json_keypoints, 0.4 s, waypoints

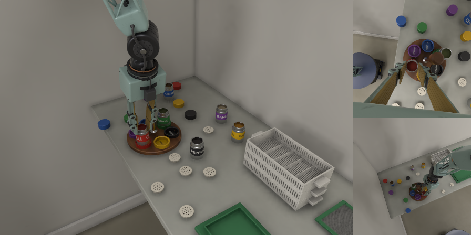R 694 187 109, 0 24 -97, 100 0 0, 41. Camera 406 -578 694, 40 72 -57, 86 -50 -3
{"arm": {"points": [694.0, 158.1, 225.7, 663.1, 187.3, 109.4, 724.3, 187.4, 109.3]}}

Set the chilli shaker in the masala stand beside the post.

{"arm": {"points": [693.9, 157.7, 217.1, 667.8, 186.9, 100.8, 719.7, 187.0, 100.7]}}
